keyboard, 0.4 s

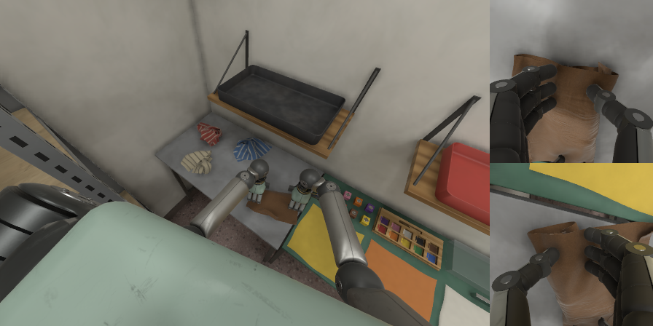R 246 813 345, 0 100 2, -33 2 -94, 29, tips 0 -24 144, 23 23 146, 0 23 146, -23 23 146. L 56 811 387, 0 100 1, 29 -1 96, 36, tips 0 28 145, 23 -26 147, 0 -26 146, -23 -26 147. Base. Head 23 54. Camera 841, 0 81 58, 100 0 0

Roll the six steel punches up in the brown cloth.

R> f7 x8 thumb 0 4 0 index 0 -2 0 middle 0 -3 0 ring 0 -3 0 L> f8 x1
